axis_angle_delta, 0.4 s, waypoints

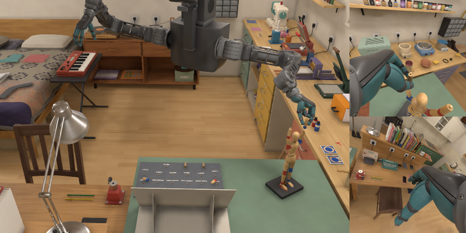R 478 -434 609, 0 0 -100, 100 0 0, 96, tips 15 -12 123, 21 106 124, 4 106 125, -13 107 122. L 316 740 379, 55 25 -80, 42 -91 0, 3, tips 15 -32 124, 16 -58 126, 7 -44 67, -10 -41 60. Base. Camera 1711 886 1186, -73 -45 -52, -52 85 0

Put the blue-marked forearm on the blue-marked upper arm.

right thumb: 0.0 0.0 0.0; index: 0.0 0.0 0.0
left position: -0.1 0.0 -1.0; rotation: 0.99 -0.16 0.03 1.3; gripper: 0.0; thumb: 0.1 -0.5 -0.1; index: 0.1 0.6 -0.1; middle: 0.0 0.0 0.0; ring: 0.0 0.0 0.0
base: 0.0 0.0 0.0
